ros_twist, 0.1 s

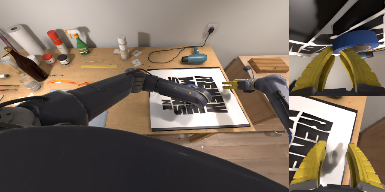R 697 -419 84, 55 29 -79, 47 -88 0, 62. L 597 -240 47, 67 -27 -69, 37 93 0, 12. Head 15 59. Camera 85 18 709, 50 14 -86, 27 -96 0

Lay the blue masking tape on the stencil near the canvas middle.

right_twist: {linear: {x: 0.000, y: 0.000, z: 0.000}, angular: {x: 0.00, y: 0.00, z: 0.00}}
right_gripper: {position: 0.061}
left_twist: {linear: {x: -0.001, y: -0.001, z: -0.004}, angular: {x: 0.00, y: 0.00, z: 0.00}}
left_gripper: {position: 0.042}
head: {pan: 0.00, tilt: 0.00}
